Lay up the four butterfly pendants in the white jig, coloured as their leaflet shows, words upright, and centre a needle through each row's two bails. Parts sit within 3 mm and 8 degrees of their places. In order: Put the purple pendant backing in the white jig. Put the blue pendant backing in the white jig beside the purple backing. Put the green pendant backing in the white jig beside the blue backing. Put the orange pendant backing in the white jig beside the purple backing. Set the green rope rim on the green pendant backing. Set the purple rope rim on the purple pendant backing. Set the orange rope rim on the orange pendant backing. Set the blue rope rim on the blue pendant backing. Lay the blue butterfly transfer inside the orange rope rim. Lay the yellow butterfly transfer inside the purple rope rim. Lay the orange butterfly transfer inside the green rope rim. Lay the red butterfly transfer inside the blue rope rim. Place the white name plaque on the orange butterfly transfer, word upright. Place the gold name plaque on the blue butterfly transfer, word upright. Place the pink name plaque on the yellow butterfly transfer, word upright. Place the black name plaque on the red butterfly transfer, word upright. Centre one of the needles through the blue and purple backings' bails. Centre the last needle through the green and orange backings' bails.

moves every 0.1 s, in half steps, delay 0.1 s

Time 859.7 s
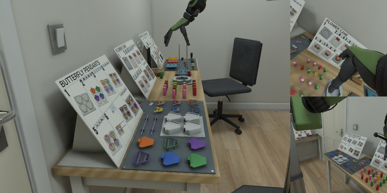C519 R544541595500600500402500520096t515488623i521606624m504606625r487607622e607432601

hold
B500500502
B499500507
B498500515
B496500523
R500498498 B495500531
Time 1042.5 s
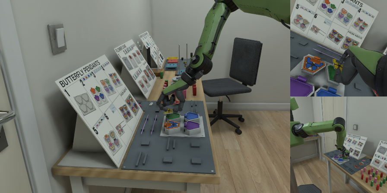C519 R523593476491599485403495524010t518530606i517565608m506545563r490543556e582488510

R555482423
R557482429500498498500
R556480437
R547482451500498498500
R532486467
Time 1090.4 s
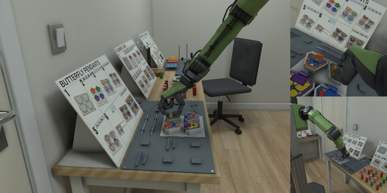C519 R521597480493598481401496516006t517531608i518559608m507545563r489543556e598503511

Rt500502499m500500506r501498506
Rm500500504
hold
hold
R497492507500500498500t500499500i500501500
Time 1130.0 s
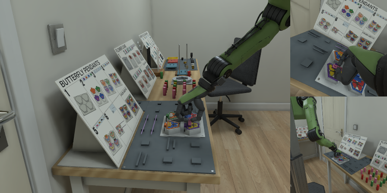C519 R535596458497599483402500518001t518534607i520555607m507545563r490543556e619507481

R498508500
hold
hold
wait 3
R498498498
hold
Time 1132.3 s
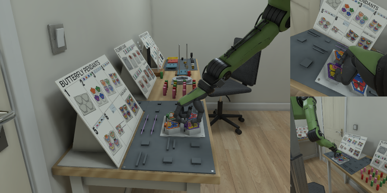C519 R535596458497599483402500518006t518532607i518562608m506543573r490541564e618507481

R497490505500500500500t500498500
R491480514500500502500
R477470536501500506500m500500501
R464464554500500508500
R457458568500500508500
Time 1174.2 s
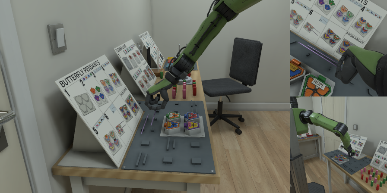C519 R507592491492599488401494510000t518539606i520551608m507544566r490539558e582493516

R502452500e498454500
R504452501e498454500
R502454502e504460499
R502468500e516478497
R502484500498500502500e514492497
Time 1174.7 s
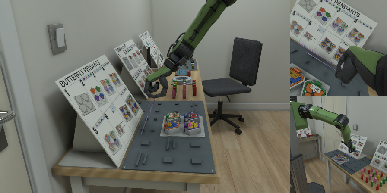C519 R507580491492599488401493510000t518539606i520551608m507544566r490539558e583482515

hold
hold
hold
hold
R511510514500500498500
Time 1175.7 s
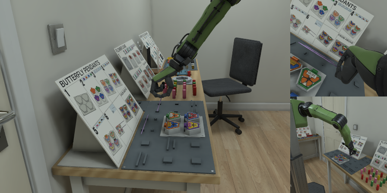C519 R517587502498599488401499510000t518539606i520551608m507544566r490539558e589484515

R568536563500500490500
R570532563502500489500
R572528561500500490500
R569522555500500492500
R556516541501500494500
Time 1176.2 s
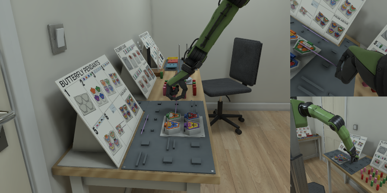C519 R536596519506599487401507510000t518539606i520551608m507544566r490539558e596486515

R541508528501500494500
R521504514
hold
hold
hold
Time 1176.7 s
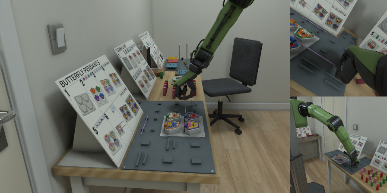C519 R543597524509599488401510510000t518539606i520551608m507544566r490539558e598486515

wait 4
R500500500500500500500
hold
R502504498500500502500
R501506496
R499504494
R498500492
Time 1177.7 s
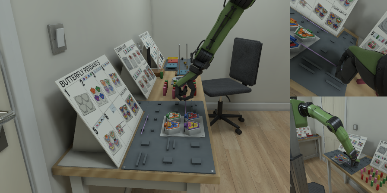C519 R543598524508599488401509510000t518539606i520551608m507544566r490539558e599487515

R498500492
R499500494
R499500496
hold
hold
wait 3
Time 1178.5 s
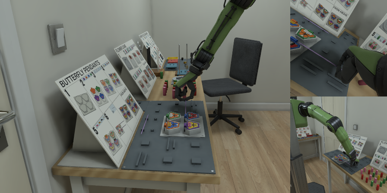C519 R543598522508599488401509510000t518539606i520551608m507544566r490539558e599487515

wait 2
R499500494500502498500
R499500488
R499498486
R497498486
R498500488
R498500488
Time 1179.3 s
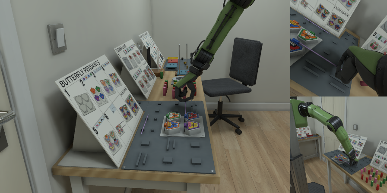C519 R542598519509599488401510511000t518539606i520551608m507544566r490539558e599487515

hold
hold
hold
R500500492
R498500482
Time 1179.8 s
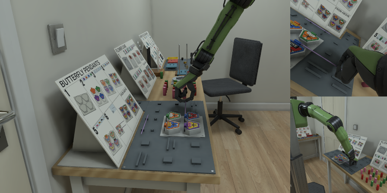C519 R542598518509599488401510511000t518539606i520551608m507544566r490539558e599487515

R496498470
R492498463
R491498457
R493500455
R493500458
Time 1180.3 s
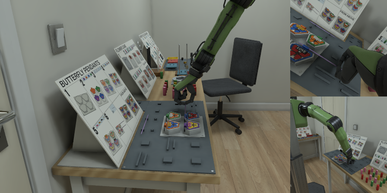C519 R540598508509599488401510511000t518539606i520551608m507544566r490539558e599487515

R495498466500500502500
R497500474
R496500482
R498500490
hold
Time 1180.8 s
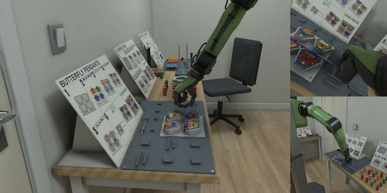C519 R539598502508599488401509511000t518539606i520551608m507544566r490539558e600488514

hold
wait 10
R499500494500500500500
R498500488500500502500
R497500484
R497500486
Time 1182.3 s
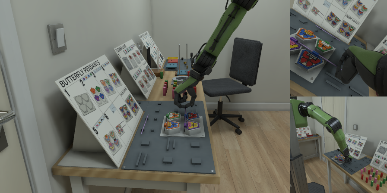C519 R539598500507599488401508511000t518539606i520551608m507544566r490539558e601489514

R498500488
R498500488
hold
R500500498498500500500
hold
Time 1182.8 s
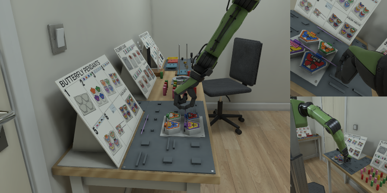C519 R538598498506599488401508511000t518539606i520551608m507544566r490539558e602490513

R500500500500500500500
hold
R499500496
R498500490
R497500484500500502500
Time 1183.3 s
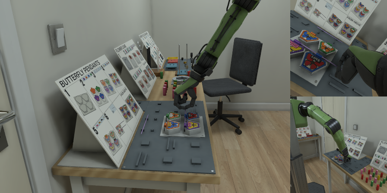C519 R538598497506599488401508511000t518539606i520551608m507544566r490539558e602491513

R497500478
R496500472500500502500
R497498474500500502500
R496498482
R498500490
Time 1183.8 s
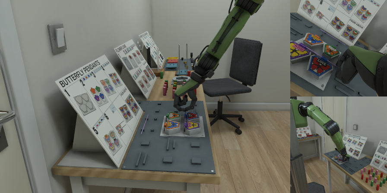C519 R537598492504599488401506511000t518539606i520551608m507544566r490539558e604493512

hold
hold
hold
Rt500501499i500498499
Rt500501500i500499500
Rt500498500i500502500
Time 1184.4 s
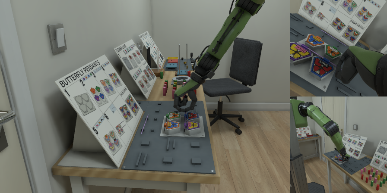C519 R537598491504599488401505511000t518539606i519551608m507544566r490539558e604494512

Rt500497500i500503500
Rt500495500i500505500
Rt500498500i499506500m500499504r500501503
Rm500499506r500501505
Rm500500506r500501506
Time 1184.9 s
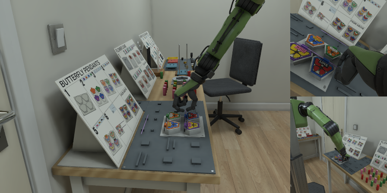C519 R537598491504599488401505511000t518535606i519558608m507543569r490539561e604494512

Rm499500504r500501505
hold
Rm500500502
hold
hold
R502500510
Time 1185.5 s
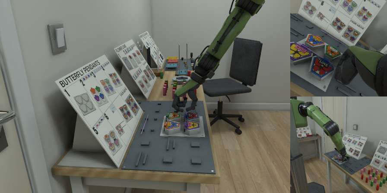C519 R537598491504599488401505511001t518535606i518559608m507544574r490540566e604494512

R504500520500498498500
R507500525
R507500523499500496500
R510500520
R513500516499500496500
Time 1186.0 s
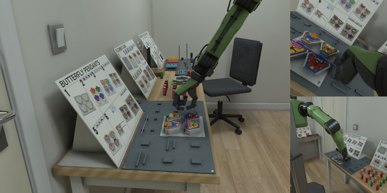C519 R538598496506599488401508511001t518535606i518559608m507544574r490540566e602491513

R515502505
R513502493502500498500
R507502484
R502500479500500502500
R498500480
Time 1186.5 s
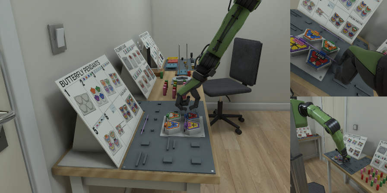C519 R541599495508599488401509511001t518535606i518559608m507544574r490540566e603491513

R497500486
R498500490
R498500492
hold
R500500498500500500500
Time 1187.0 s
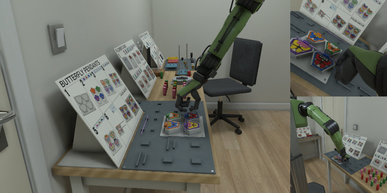C519 R541599492507599488401508511001t518535606i518559608m507544574r490540566e604492512

hold
hold
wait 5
R500488500500500498500t500498500i500501500
R494480499499498496500
R469480500500498502500
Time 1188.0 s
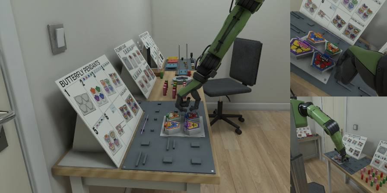C519 R541598492508599488401509510002t518535606i518559608m507544574r490540566e602489514

R441486502501500512500
R419486503502500518500
R411484502501498522500
R404482502501498524500
R404482500501500524500
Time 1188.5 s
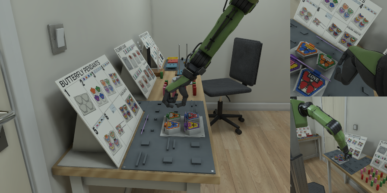C519 R522593493495599488401496509003t518534606i519560608m507544574r490540566e597495511

R408478499501500524500
R414478498501500522500
R430480498502500518500
R451486498501500512500
R473492499
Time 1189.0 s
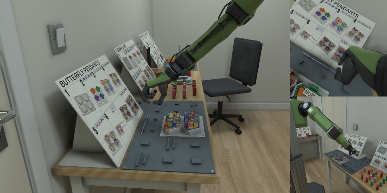C519 R500587493476597489403477509003t518534606i519560608m507544574r490540566e593504507

R492498500500502502500
hold
hold
R500502500
R500512500e500512498
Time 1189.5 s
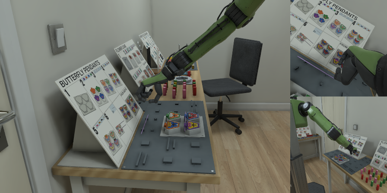C519 R498587493475596489404476510003t518534606i519560608m507544574r490540566e593505506

R500526500e500528500
R498540500e500542498
R498548498e502548498
R500546498e500546500
R500534500e498534502
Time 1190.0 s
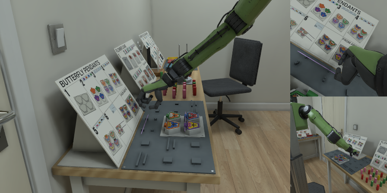C519 R498596493474596489404475510003t518534606i519560608m507544574r490540566e593515506

R500516500e498516502
hold
hold
hold
hold
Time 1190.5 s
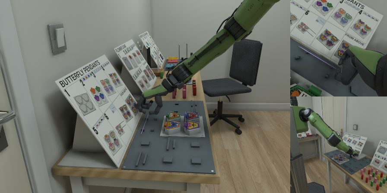C519 R498599493475596489404476510003t518534606i519560608m507544574r490540566e593517506

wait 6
R500504500
R500514500e500514500
R500520500e498520502
R498514500
hold
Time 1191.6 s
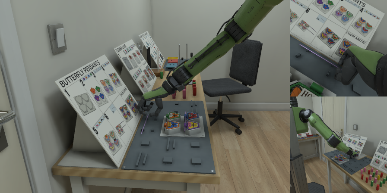C519 R498602493475596489404476510003t518534606i519560608m507544574r490540566e593520506

hold
hold
hold
Rt500501500i500498500
Rt500505500i500495500
hold
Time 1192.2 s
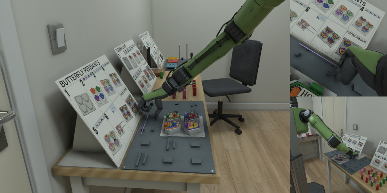C519 R498602493474596489404475510001t518535606i518558608m507544574r490540566e593521506

Ri501495500
Ri501495499
Rt500501500
Rt500498500i500499500
Rt500501499i500497499m500500499r500500499
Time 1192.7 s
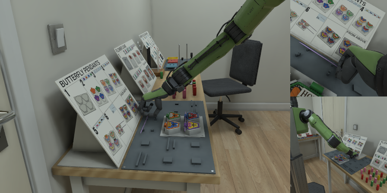C519 R498602493474596489404475510000t518538606i519552608m507544574r490540566e593521506

Rt501504498i501495498m500500497r500500497
hold
Rt500504498i501495497m500500497r500500497
Rm500500497r500500497
Rm500500497
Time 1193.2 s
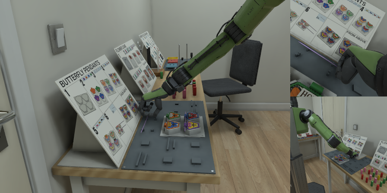C519 R497602493474596489404475510000t518539606i520551608m507544570r490540562e593520506

Rm500500497r500500497
hold
Rm500500497r500501497
hold
Rm500500497r500501498
R502500500
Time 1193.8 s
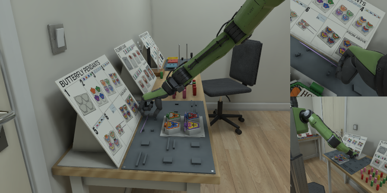C519 R498602493474596489404475510000t518539606i519551608m507544565r490541557e593521506

Rm500501498r500501499
hold
hold
Rr499499500
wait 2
Rr500499501
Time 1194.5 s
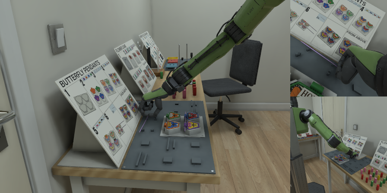C519 R498602493475596489404476510000t518539606i519551608m507545563r489540557e593520506

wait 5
R500494498
R500484498e500484502
R500474500e500474500
R502472500e502474498
R502484498
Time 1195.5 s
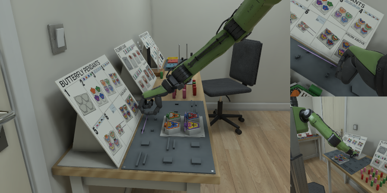C519 R498599493475596489403476510000t518539606i520551608m507545563r489540557e593516506

hold
hold
hold
hold
R514496518497500496500
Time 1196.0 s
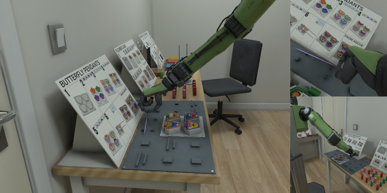C519 R498598493475596489403476510000t518539606i520551608m507545563r489540557e593515506

R529496541496500491500
R546498564493500485500
R557498578488500480500
R563496585487502476500
R565494585487502476500
